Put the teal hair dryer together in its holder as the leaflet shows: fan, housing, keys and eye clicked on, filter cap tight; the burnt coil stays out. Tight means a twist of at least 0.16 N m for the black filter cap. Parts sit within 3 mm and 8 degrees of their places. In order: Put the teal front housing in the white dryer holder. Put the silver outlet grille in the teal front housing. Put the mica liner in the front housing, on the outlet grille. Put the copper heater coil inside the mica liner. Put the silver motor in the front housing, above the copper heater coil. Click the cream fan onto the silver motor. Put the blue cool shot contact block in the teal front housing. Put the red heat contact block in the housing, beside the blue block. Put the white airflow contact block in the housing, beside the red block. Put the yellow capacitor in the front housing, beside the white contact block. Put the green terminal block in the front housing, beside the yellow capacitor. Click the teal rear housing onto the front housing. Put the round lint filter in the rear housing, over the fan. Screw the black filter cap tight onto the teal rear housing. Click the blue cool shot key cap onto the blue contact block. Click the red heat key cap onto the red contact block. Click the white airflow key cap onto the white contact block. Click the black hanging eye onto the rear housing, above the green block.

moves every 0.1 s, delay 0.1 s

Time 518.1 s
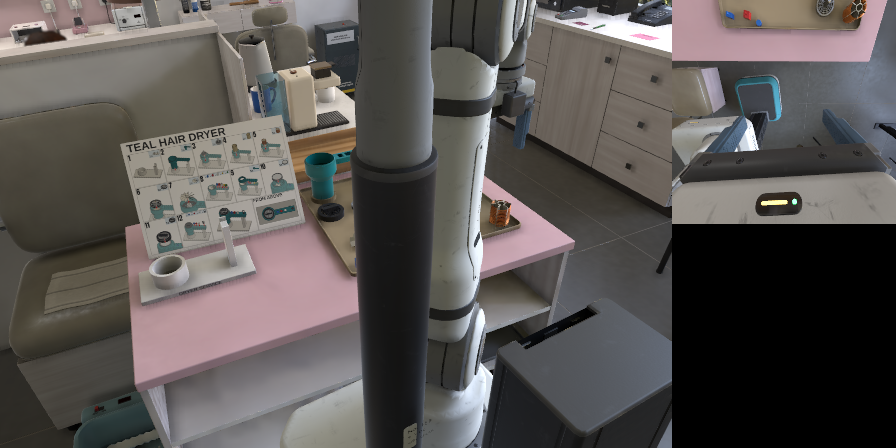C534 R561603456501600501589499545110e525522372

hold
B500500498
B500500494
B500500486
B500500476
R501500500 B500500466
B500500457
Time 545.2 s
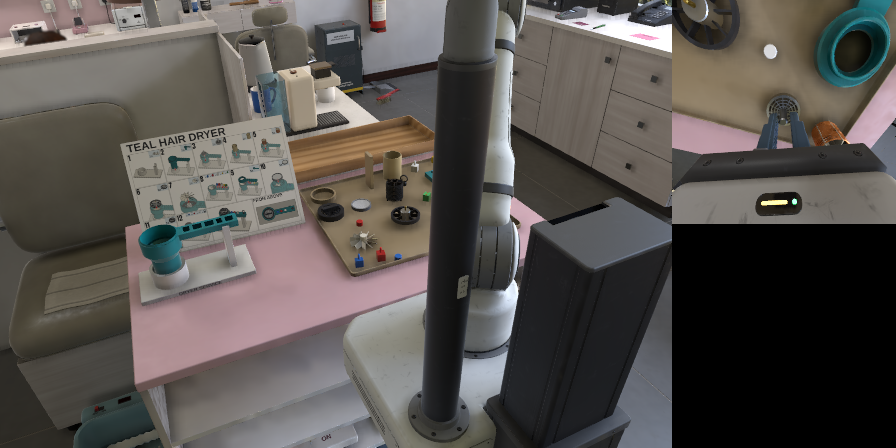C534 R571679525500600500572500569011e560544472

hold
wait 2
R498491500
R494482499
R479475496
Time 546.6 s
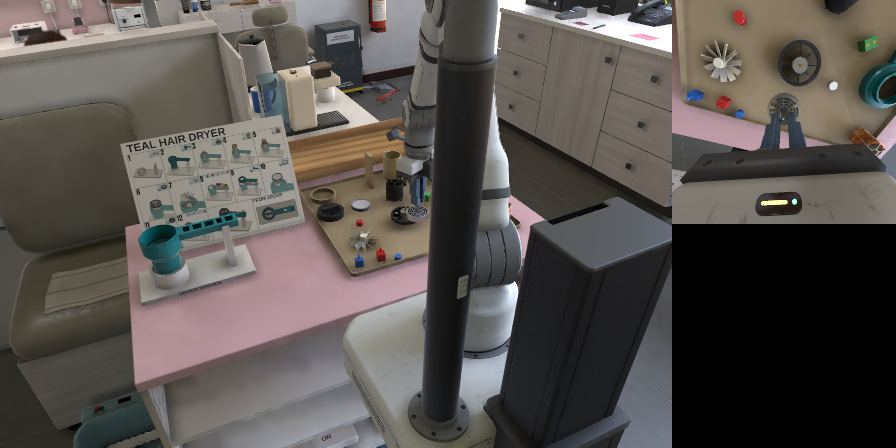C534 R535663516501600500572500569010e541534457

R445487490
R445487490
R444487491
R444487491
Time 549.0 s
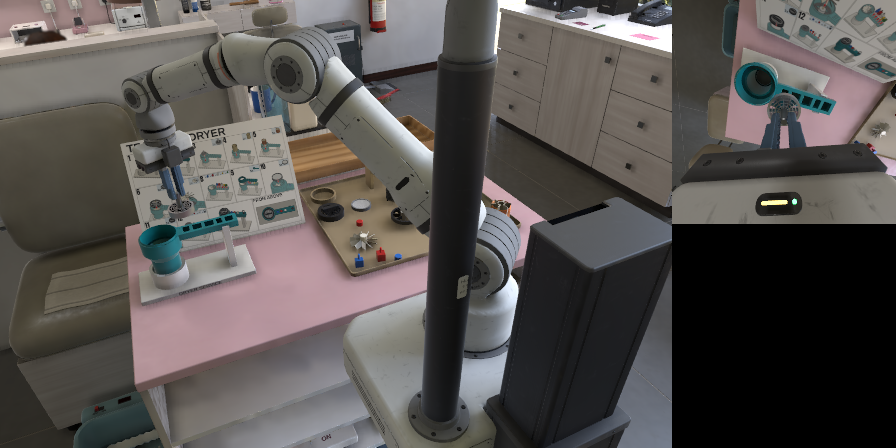C534 R398633486501600500572500569010e479557445

R471521495
R486520498
R495514499
R500509500
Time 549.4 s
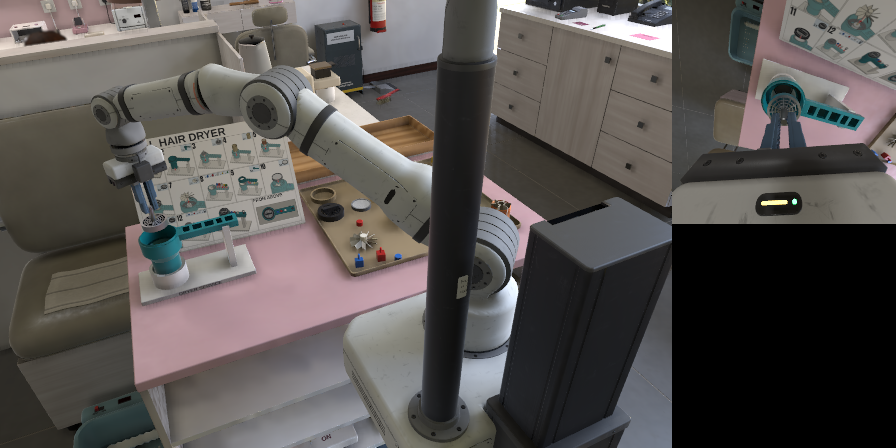C534 R385639484501600500572500569010e469569446

R501507500
R500505500
hold
hold
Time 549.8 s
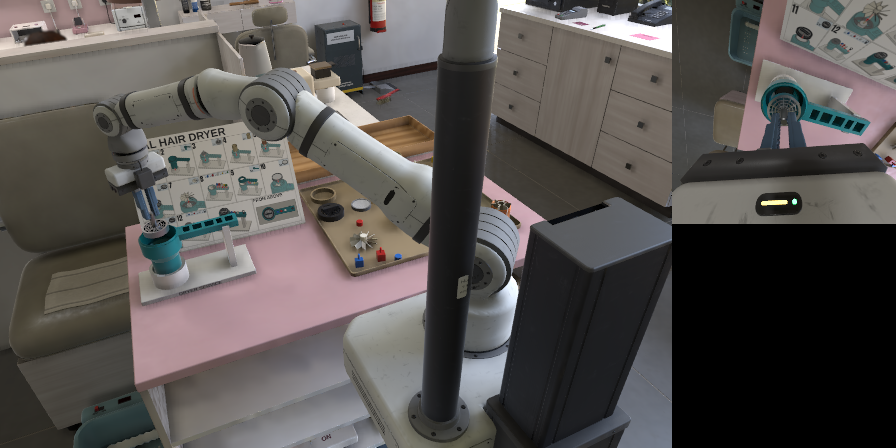C534 R385643484500600500572500569010e469570446

hold
hold
R501508500
R501517500
R501523500
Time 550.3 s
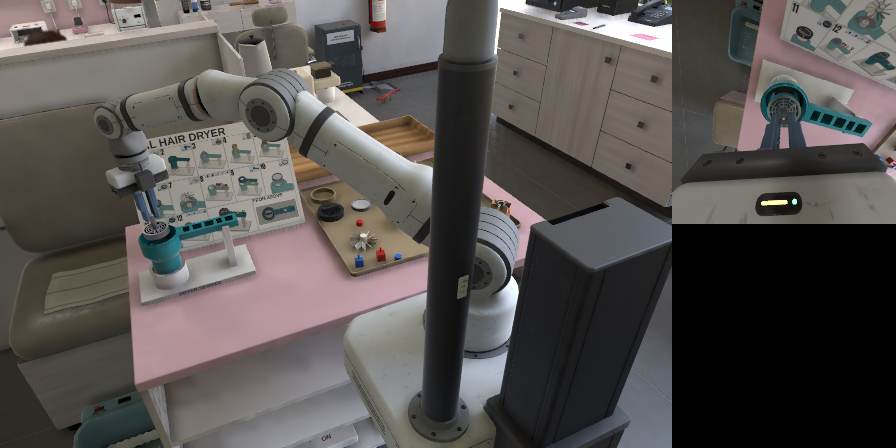C534 R385646484500600500572500569010e468570446

R501523500
R501520499
R501518499
R500519500
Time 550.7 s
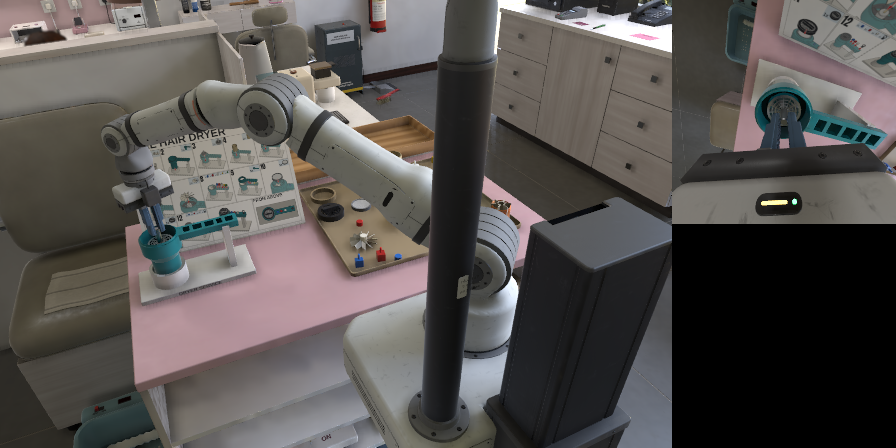C534 R385655483500600500572500569010e467572447

R500523500
R500526500
R500529500
R500530500
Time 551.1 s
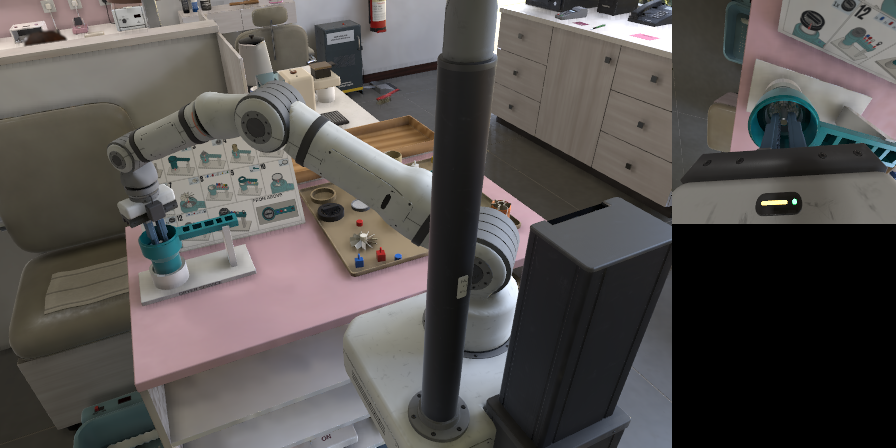C534 R385664484500600500572500569010e466575447

R501530500
R501522499
R500515499
R500506500
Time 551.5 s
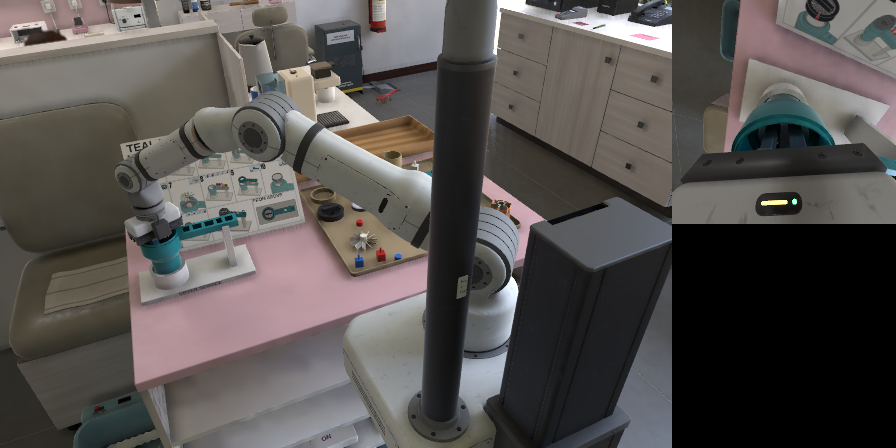C534 R385675483500600500572500569010e463580448

hold
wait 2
R500500500500500500510
R500500500500500500508
hold
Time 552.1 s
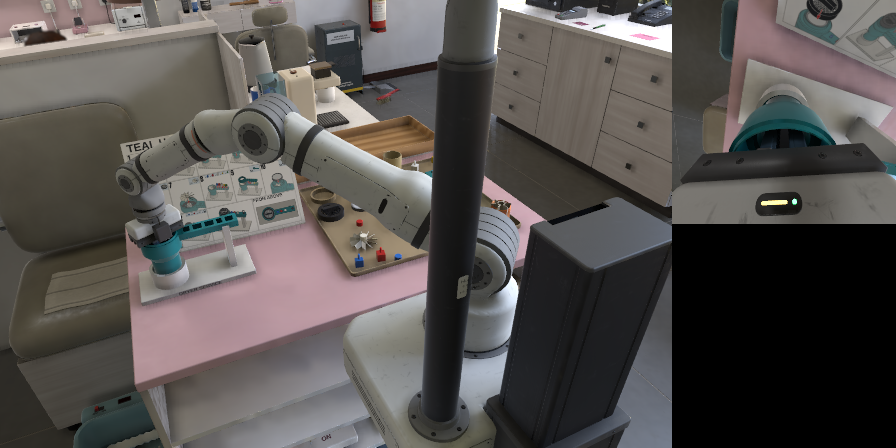C534 R385676484500600500572500569010e463581449

hold
R500498499
R500490499
R500479500
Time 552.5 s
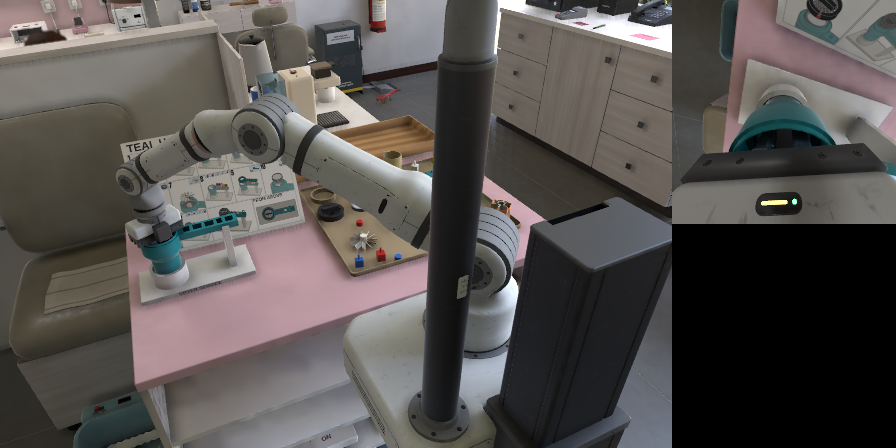C534 R385675483500600500572500569018e464580448

R500463500
R500450500
R500442500
R503443502
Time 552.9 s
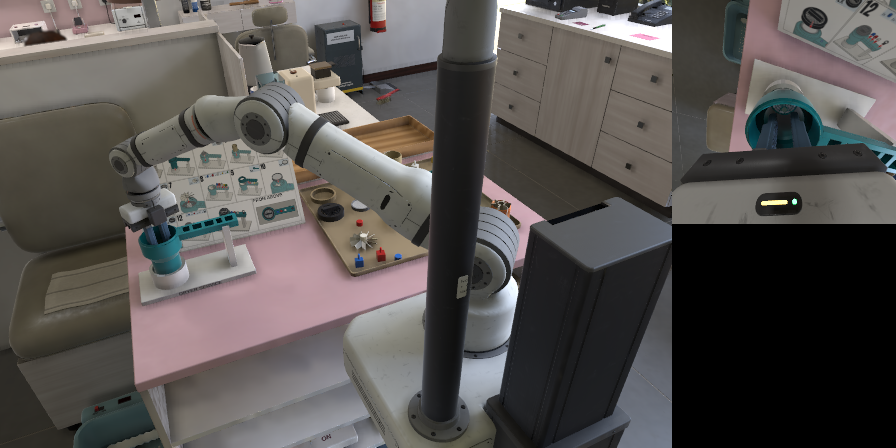C534 R385659483500600500572500569018e467573447

R516456512
R531472523
R543489531
R546500533
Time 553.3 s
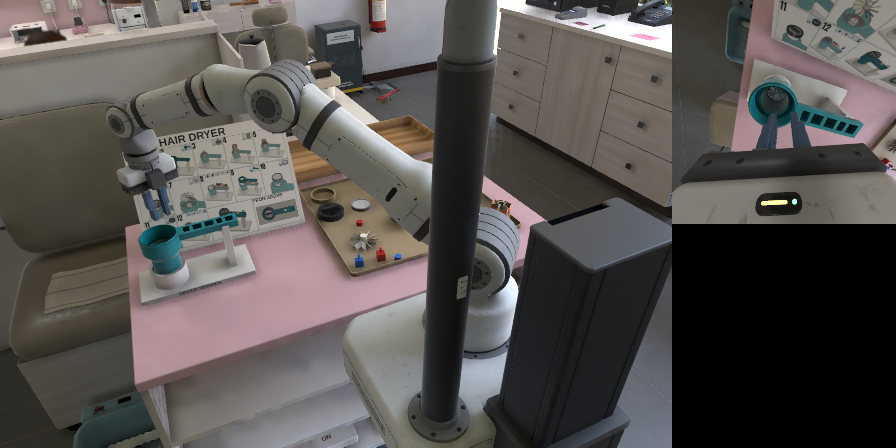C534 R391644488500600500572500569018e473566448

R547505534
R548505534500500500495
R548505535
R548505534
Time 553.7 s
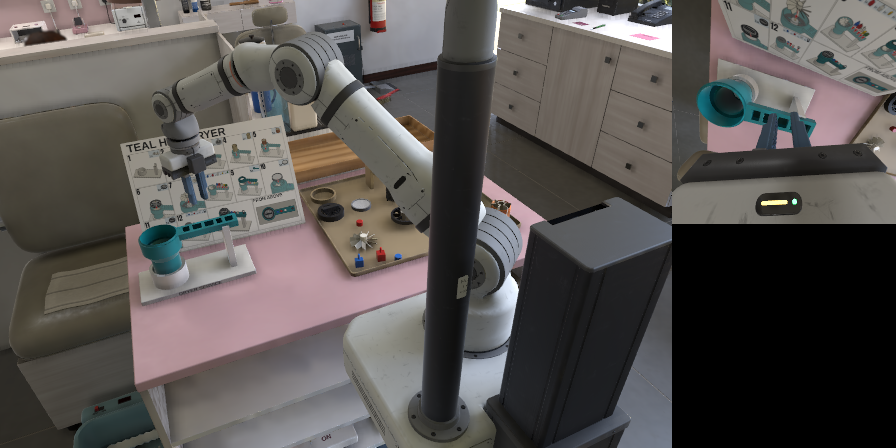C534 R410645503500600500572500569018e483557454

R547505534
R548505534
R548505535
R547505535
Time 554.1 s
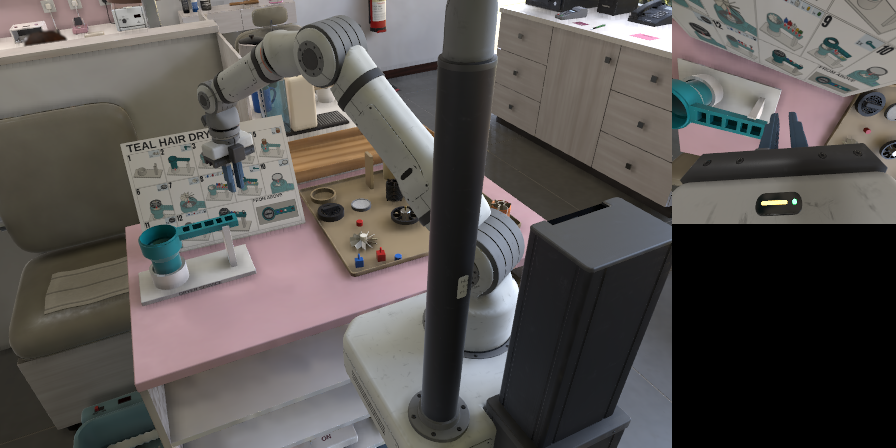C534 R429647518500600500572500569013e493553460

R547505534
R547505534
R548505534
R548506535
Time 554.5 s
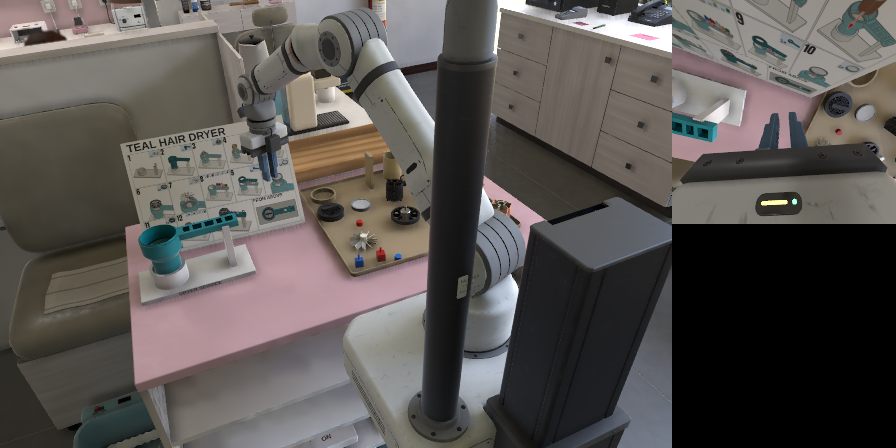C534 R450649535500600500572500569013e503553469

R547506535
R547505534
R547505534
R547505534
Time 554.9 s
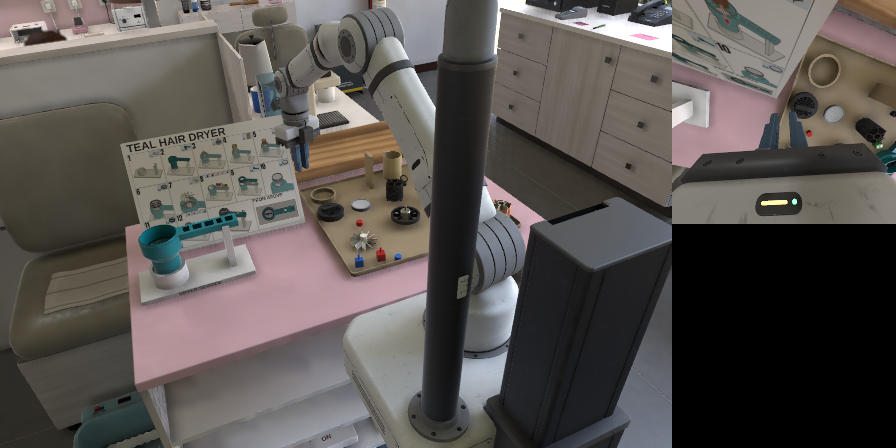C534 R469652550500600500572500569013e512556477

R547506534
R547505535
R548505535
R548505535
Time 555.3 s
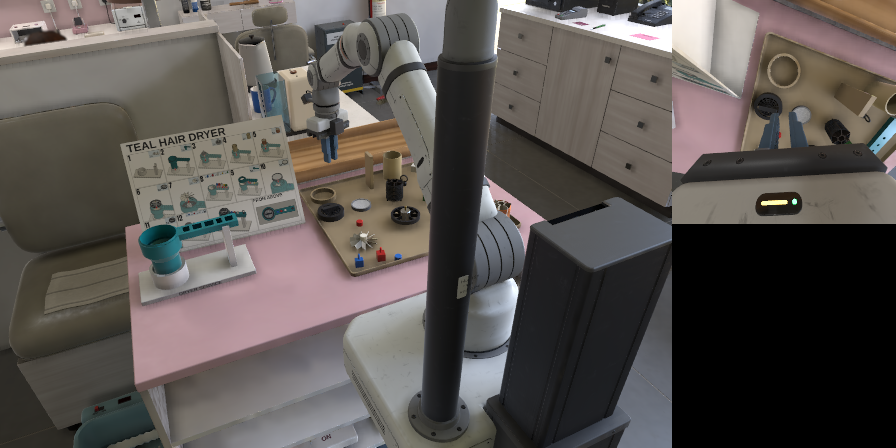C534 R486654563500600500572500569013e518560484

R547505534
R547506534
R547506534
R547506534
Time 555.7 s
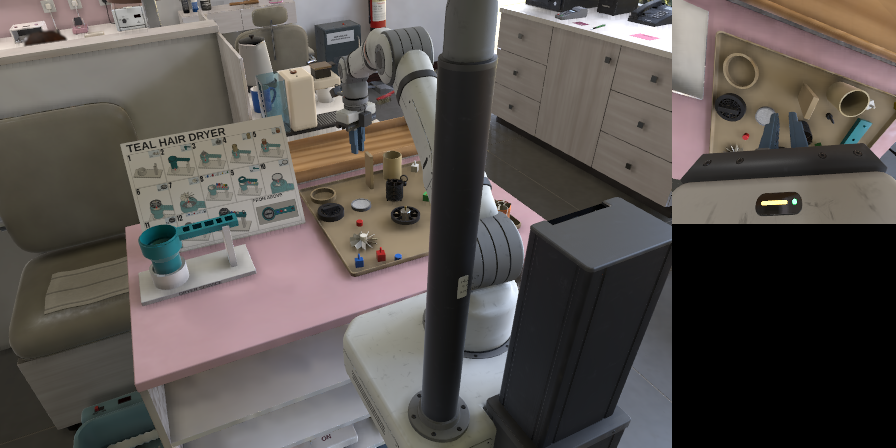C534 R507656580500600500572500569013e528571495

R546506534
R542508531
R532512523
R521515515
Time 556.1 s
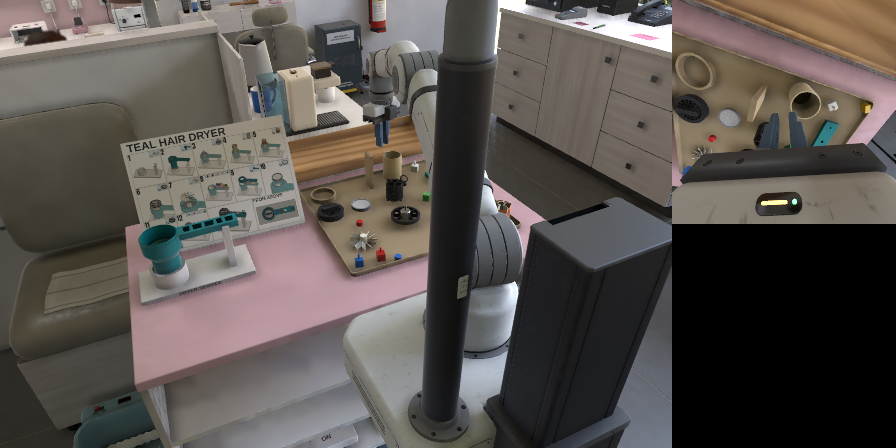C534 R523659593500600500572500569013e535583502

R510512507
R504509503
R501504501
hold
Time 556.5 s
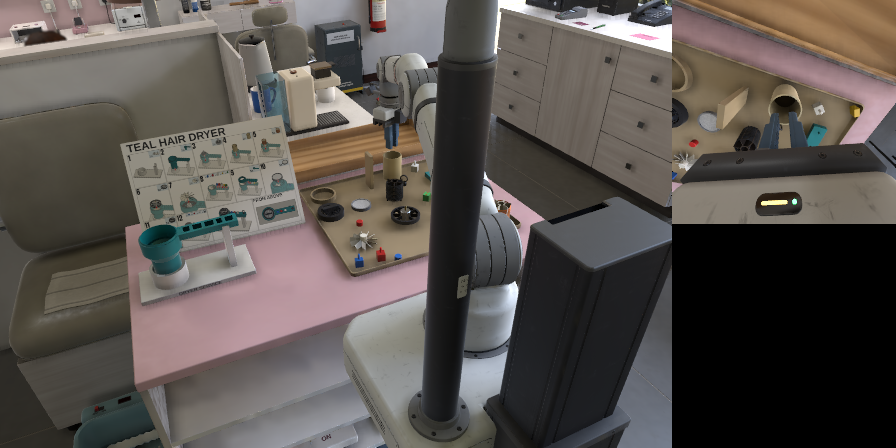C534 R529664597501600500572500569013e537591506

hold
hold
hold
R500507500500500501500
R501514501
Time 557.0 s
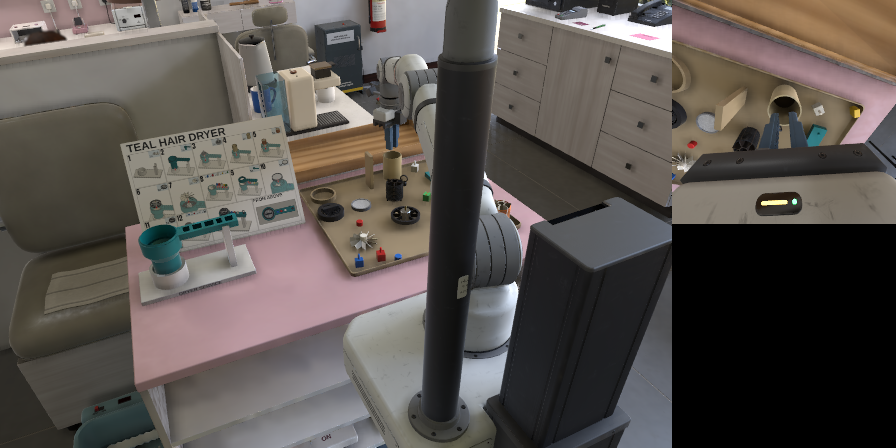C534 R529664597501600500572499569013e537591506

R501521501
R501522501
R500519500
R500511500500500500519
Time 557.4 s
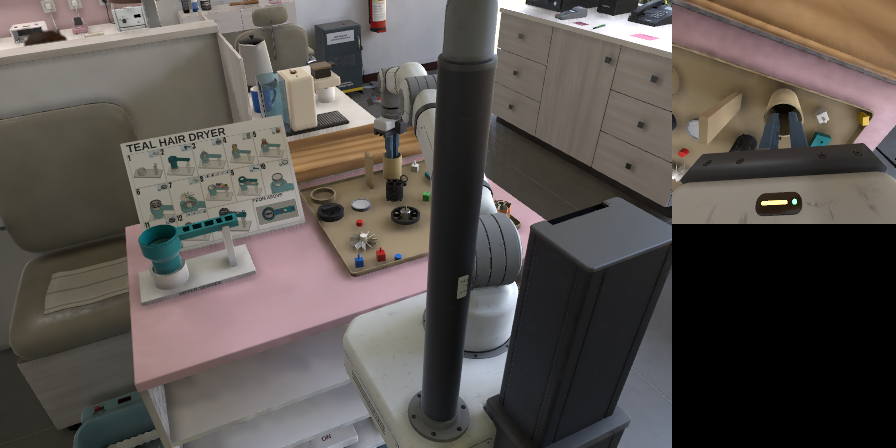C534 R529673598500600500572500569013e538595507

R500504500
R500501500
hold
hold
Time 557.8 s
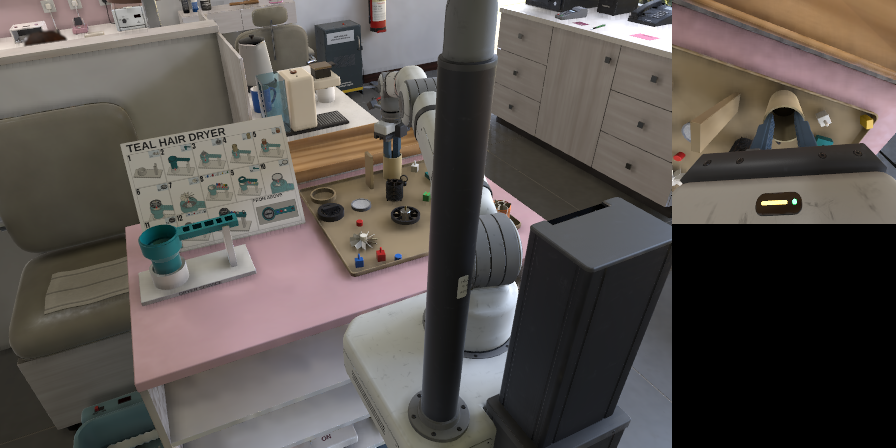C534 R529675598500600500572500569029e538596508

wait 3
R500491500
R500479500
R500461500
R498450497
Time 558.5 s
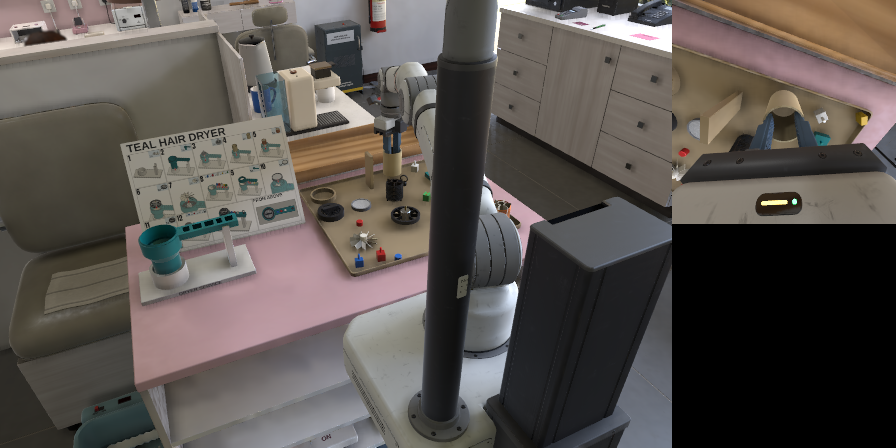C534 R529669598500600500572500569030e538595507

R489446492
R478451484
R467461476
R461471470
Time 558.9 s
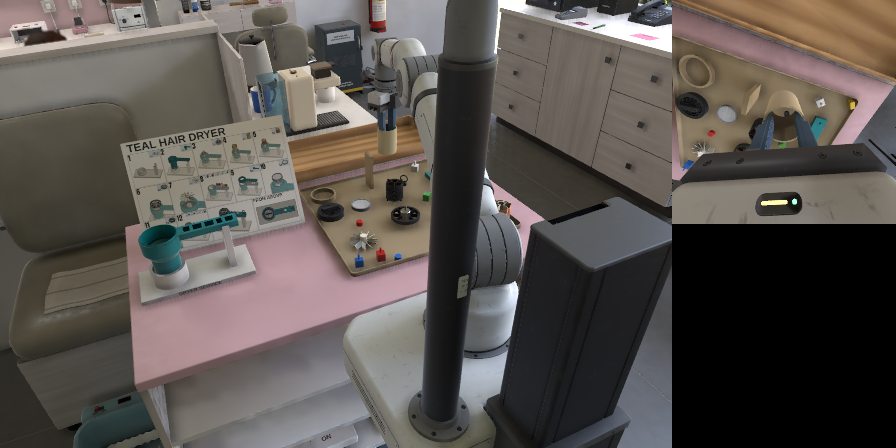C534 R523649594500600500572500569030e536583503

R457480467
R454486466
R453491466
R453494466
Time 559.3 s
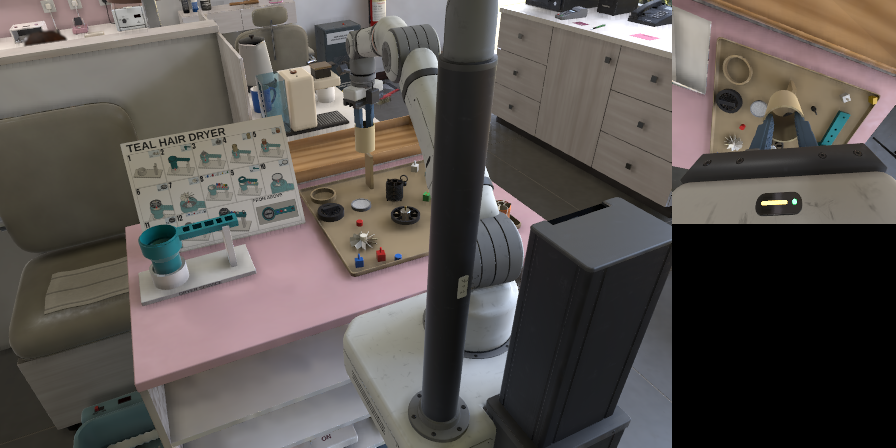C534 R506641579500600500572500569030e528566492

R453496465
R453497465
R453498465
R453498465500500500500
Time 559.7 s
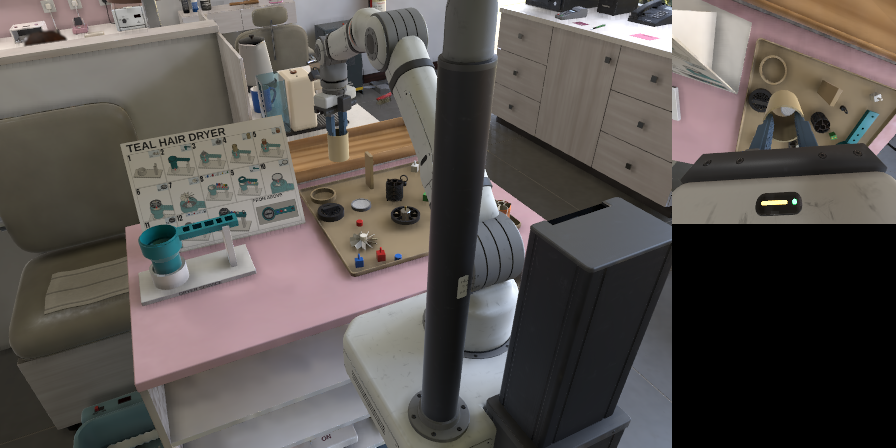C534 R487640564500600500572500569030e520557482

R453497465
R453497465
R453497465
R453497466
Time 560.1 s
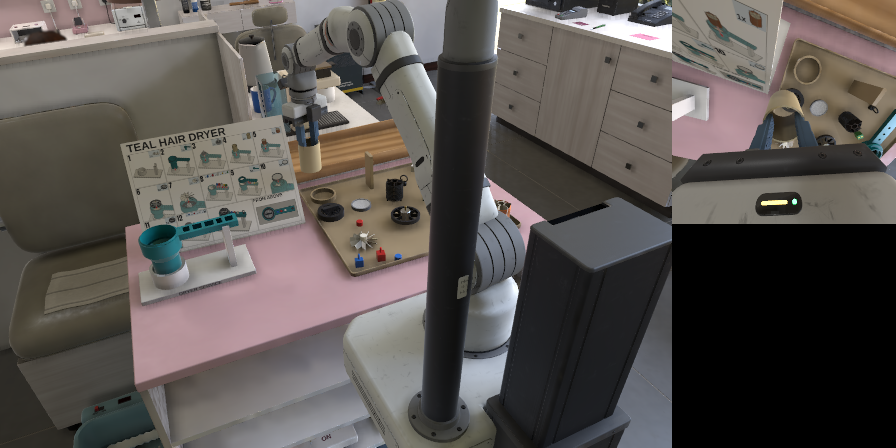C534 R466639547500600500572500569030e511551471

R453497466
R453498465
R453498465
R453497465
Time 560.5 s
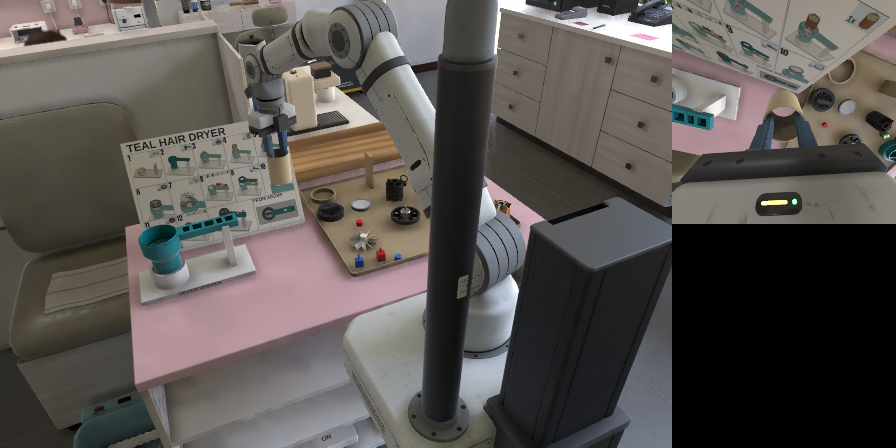C534 R449638534500600500572500569030e505550466

R453497466500500500500
R453497466
R453498465
R453498465
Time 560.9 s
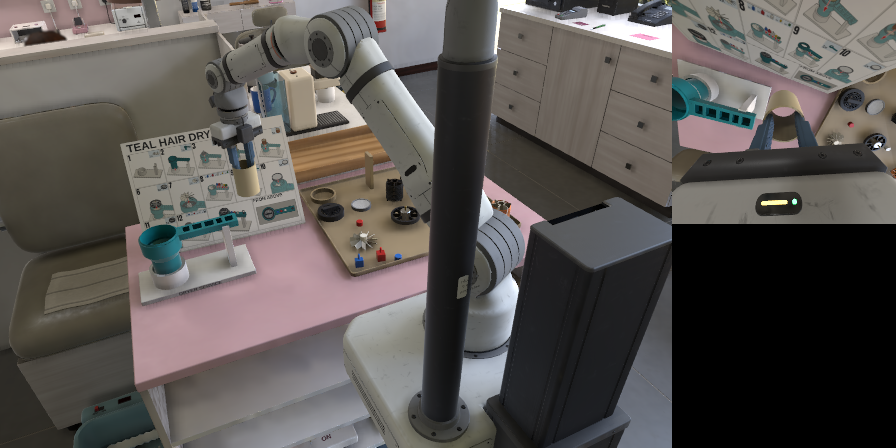C534 R430637519500600500572500569030e496550459

R453498465
R453497466
R453498466
R453498466
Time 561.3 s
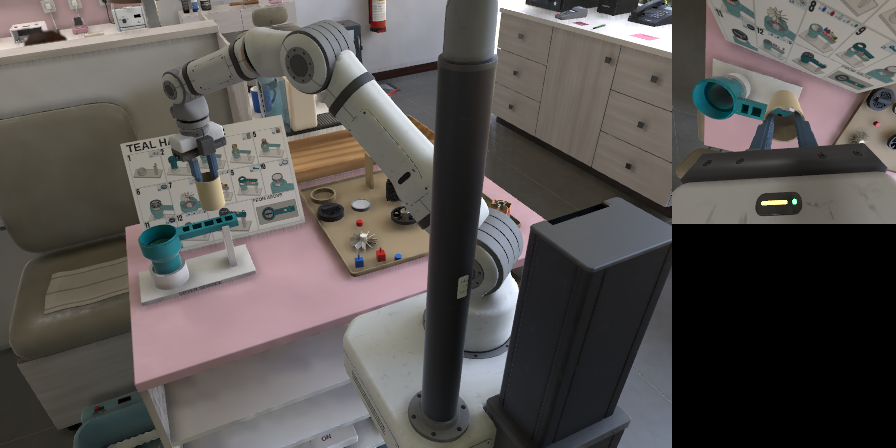C534 R411636504500600500572500569030e487554454

R453498465
R454498466
R460499470
R468501476
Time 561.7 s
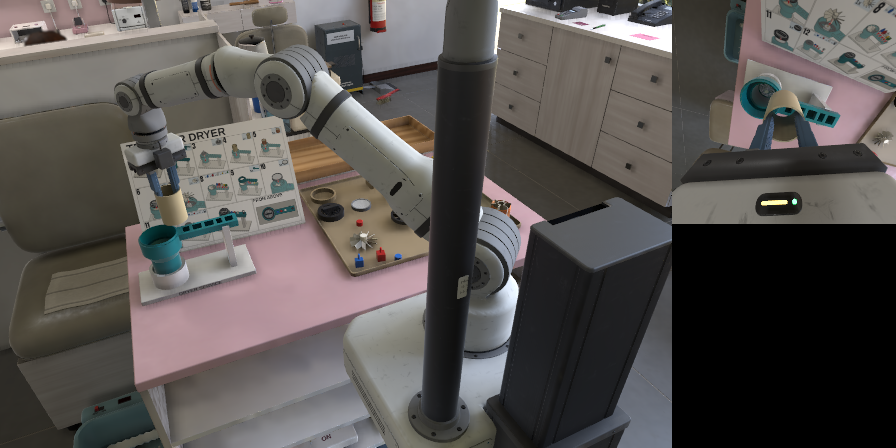C534 R393635489500600500572500569030e476562448

R480503485500500500500
R490506493
R496507498
R499508499
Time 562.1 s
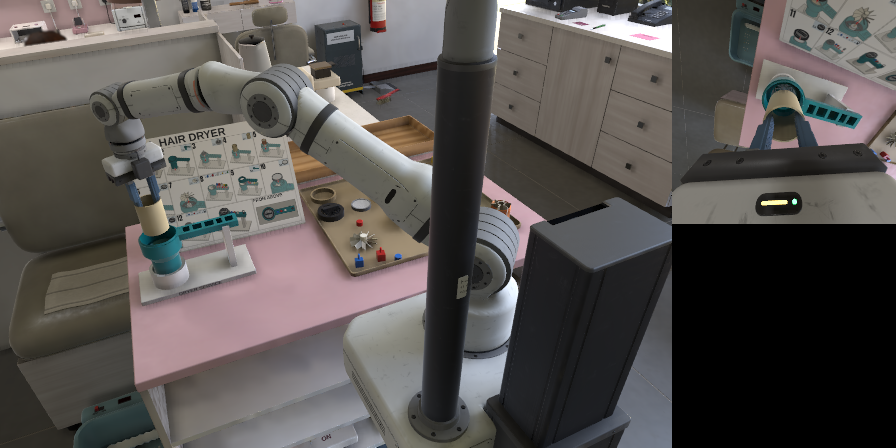C534 R385637483500600500572500569030e470568446

hold
R501501500
hold
hold
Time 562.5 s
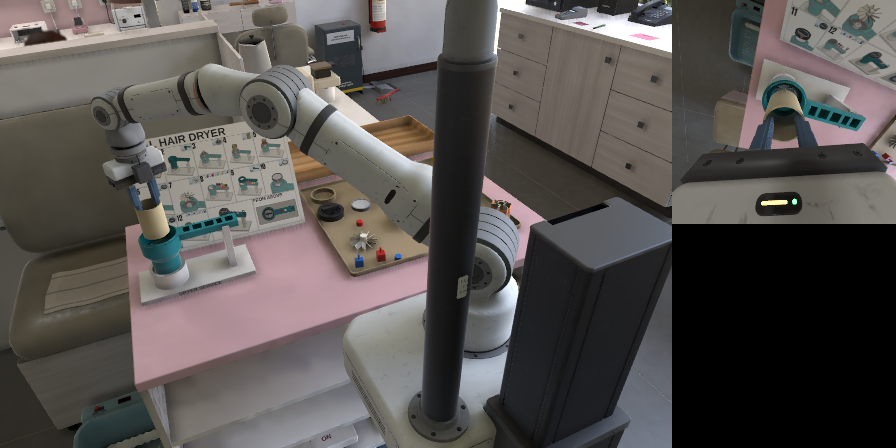C534 R385639483500600500572500569030e469569446

R500500500
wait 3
R500507500
R500515500
R500521500500500499500
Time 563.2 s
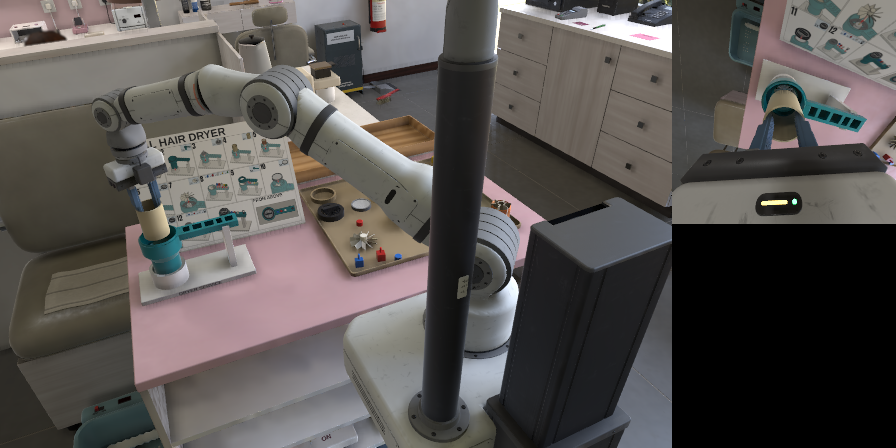C534 R385641483500600500572500569030e469569446

R500521500
R501519499
R501517500
R501517500
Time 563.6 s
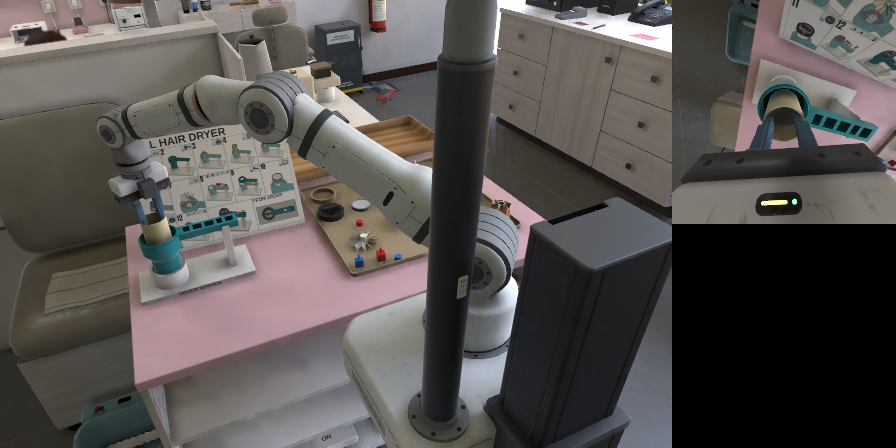C534 R385649483501600500572499569030e468571446

R500519500
R500522500
R500526500
R501528500
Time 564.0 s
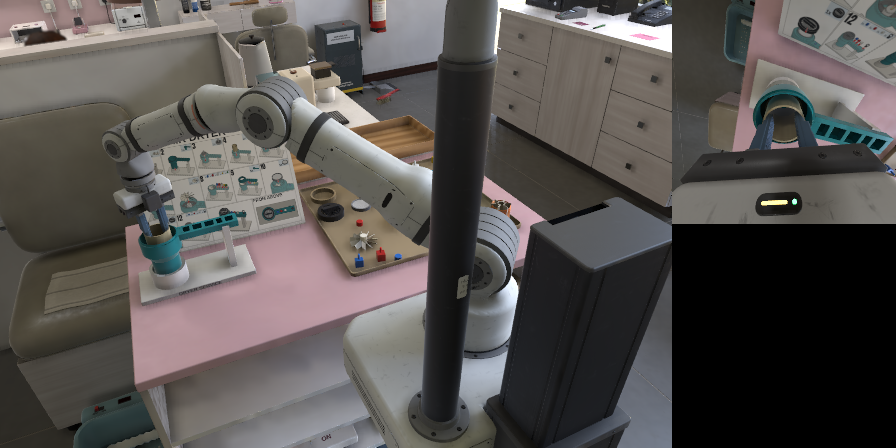C534 R385659483501600500572499569030e466574447

R500526500
R500520500
R500513499
R500505500
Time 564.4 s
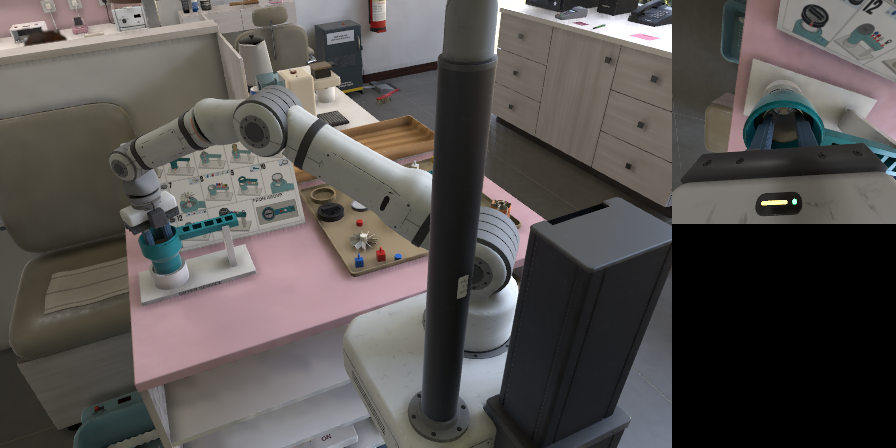C534 R385668484501600500572499569030e465578448

hold
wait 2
R500500499500500500490
hold
hold
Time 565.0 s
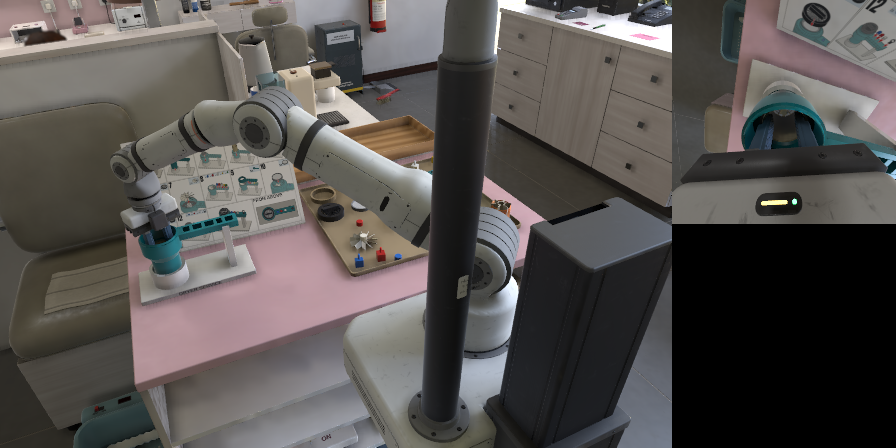C534 R385668484501600500572499569030e465578448

R500500500
R500497500
R500488500
R500475500
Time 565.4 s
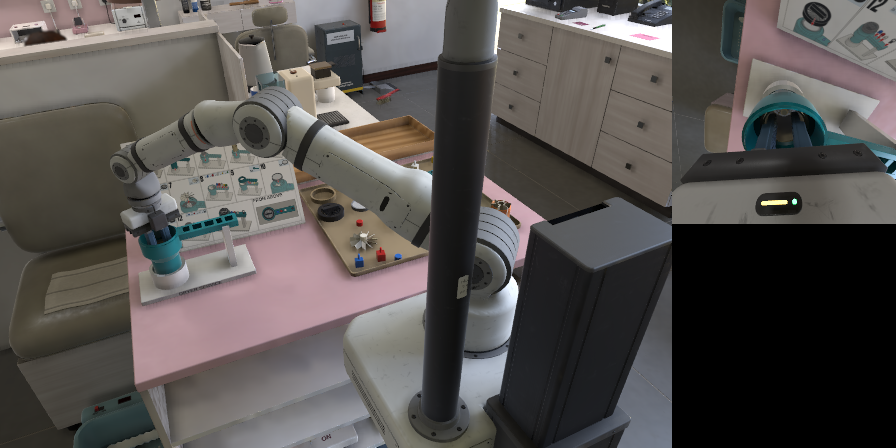C534 R385668483501600500572499569020e465578448

R500459500
R505451501
R516453503
R531466505
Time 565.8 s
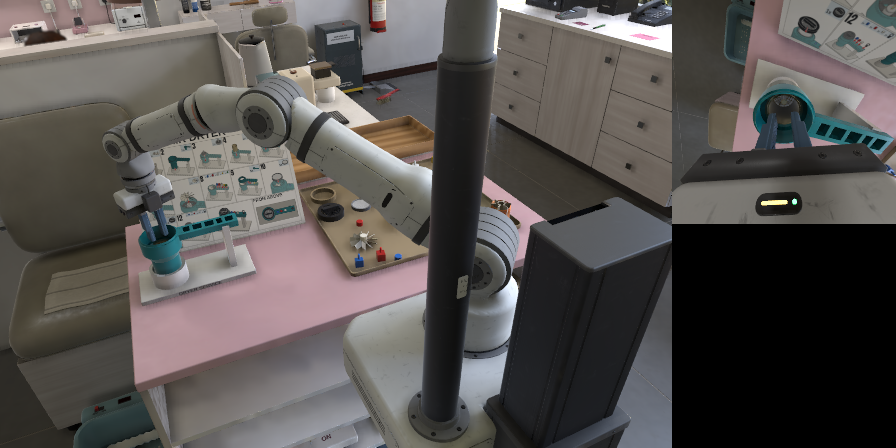C534 R387651484501600500572499569020e470568446

R544484507500501499500
R553498509
R557505510500501500500
R557505510500501500540
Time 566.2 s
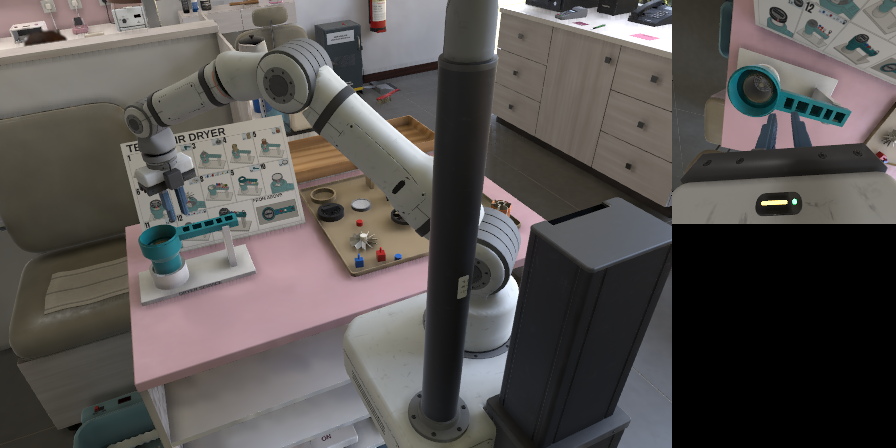C534 R402645487501600500573499569020e479557446

R557505509500501500540
R556506509500501500540
R557506509500501500540
R557505509500501499535
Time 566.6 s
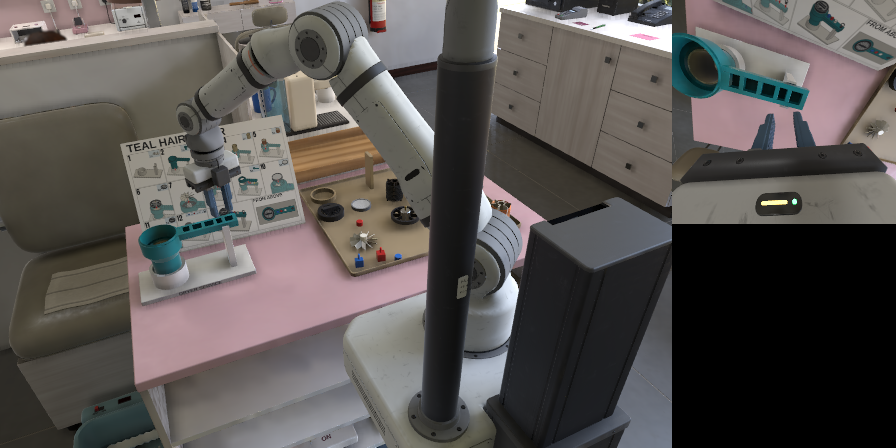C534 R428648493500600501574500568035e497543447

R557505509500501499500
R556506509
R556506510500501500500
R556506509500502500500
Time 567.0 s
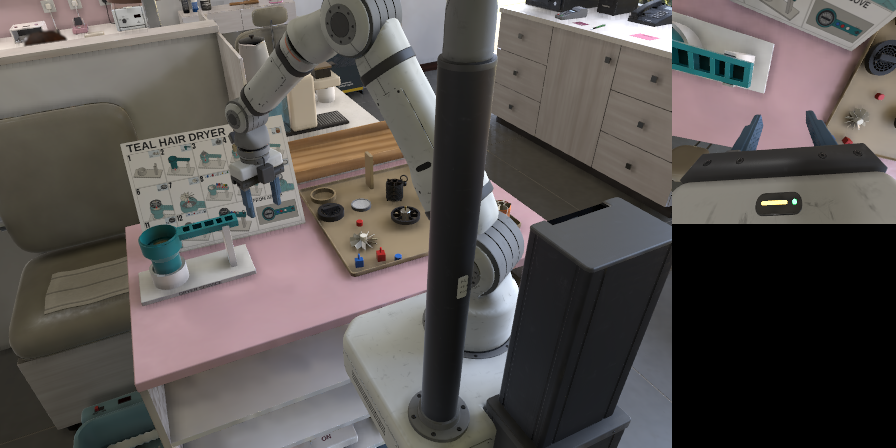C534 R449650497500600501574499567066e506538447

R557505509
R557505509
R556506510500501499500
R556506509
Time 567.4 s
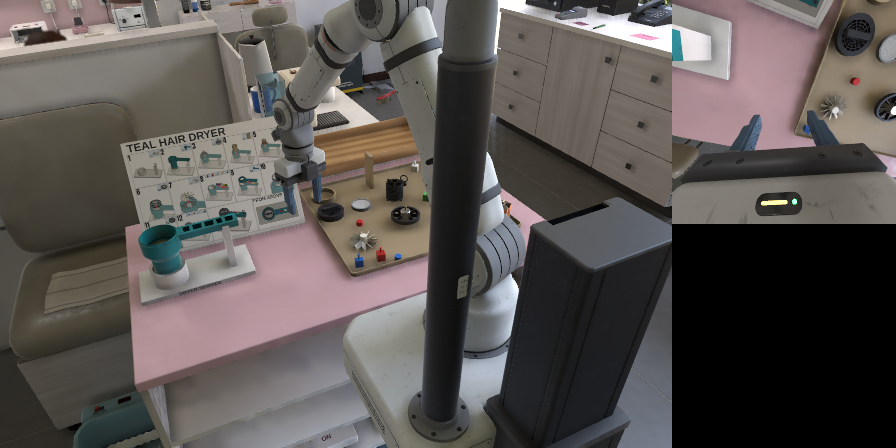C534 R472653502500600500576500566066e517534447

R556506509500501500500
R557505509500501500500
R557506510
R556506510500501499500
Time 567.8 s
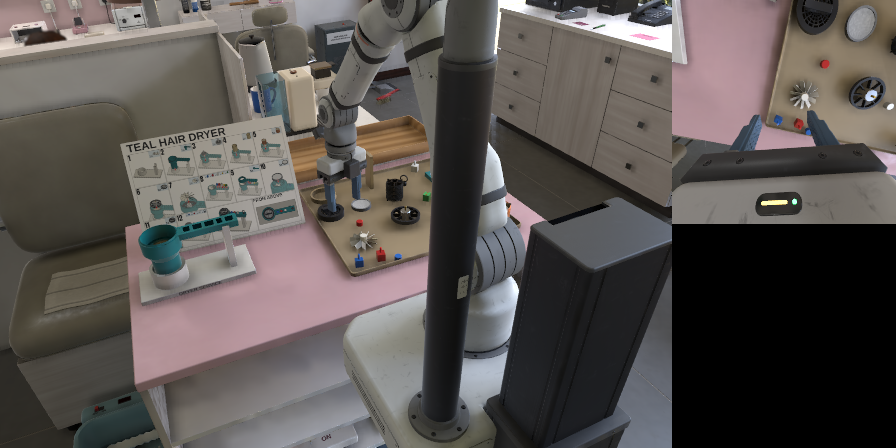C534 R498656507500600500577500564066e529531449

R556506509
R556506509500502500500
R556506510
R556506510
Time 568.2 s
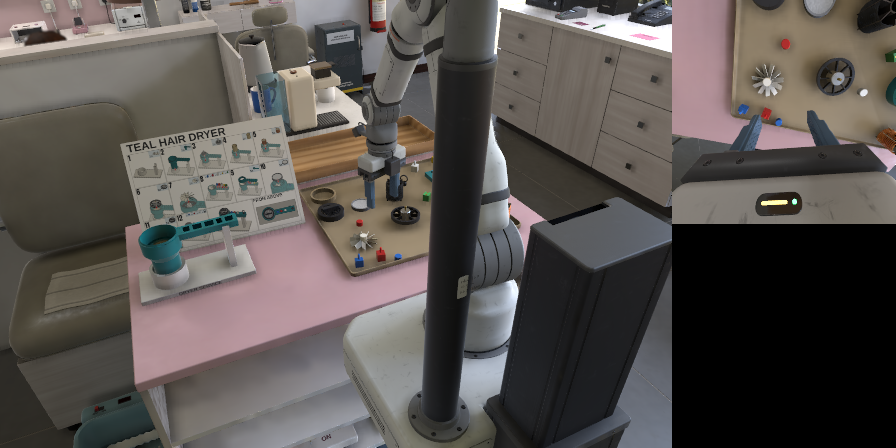C534 R521658512499600500578500563066e538531452

R557506510500501499500
R557506510
R557506510500501499500
R556506511
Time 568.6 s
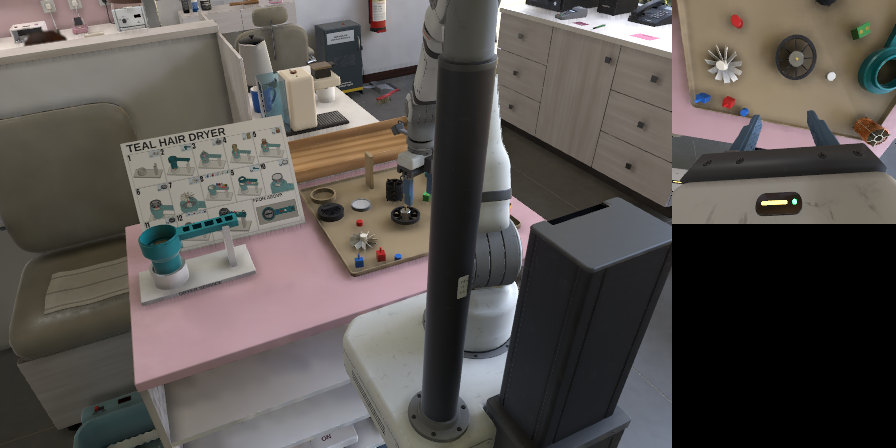C534 R541660516500600500578500562066e544532455

R556506511500501500500
R556506510500501500500
R557506510
R556506511501501499500
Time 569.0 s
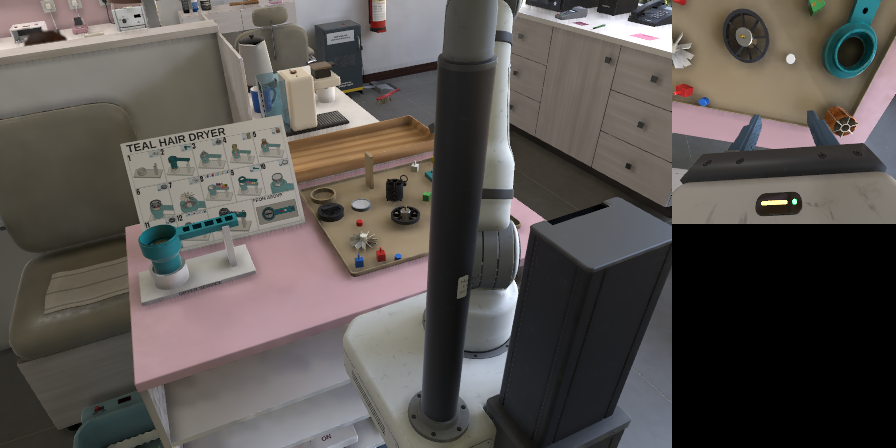C534 R567663522499600500579501561066e557536461

R554506510
R548506509500501499500
R537506507
R525506505
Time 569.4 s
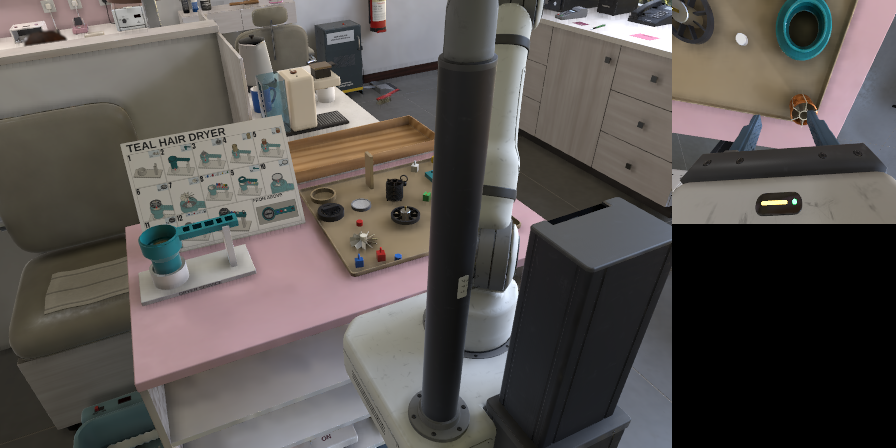C534 R586665526500600500580500560066e565540465

R513506502
R506505501
hold
hold
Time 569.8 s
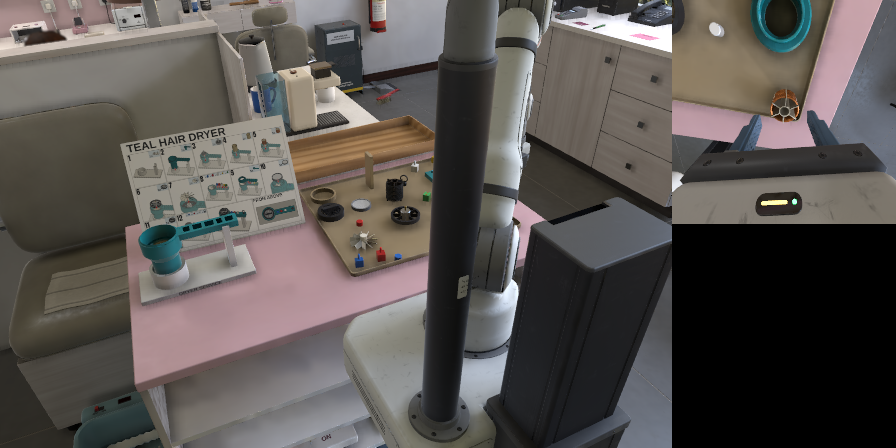C534 R593668527500600500580500560066e569543467

hold
hold
hold
R500505500
R500510500
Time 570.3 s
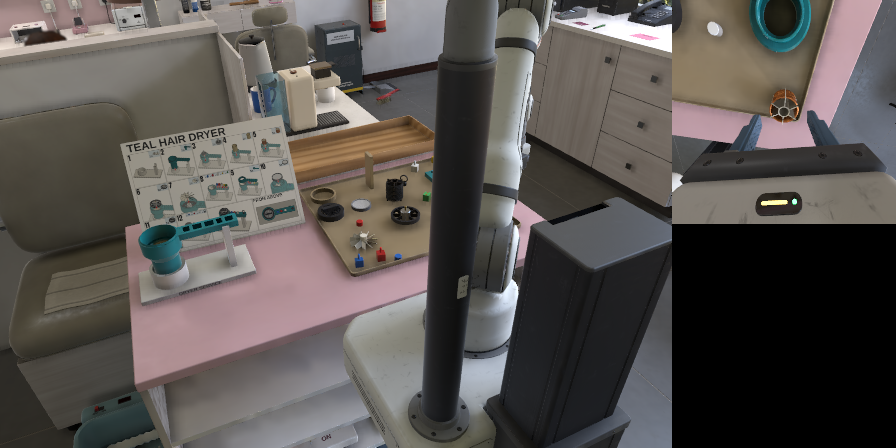C534 R593668527500600500580500560066e569543467

R500515500
R500516500
R500513499
R500508500
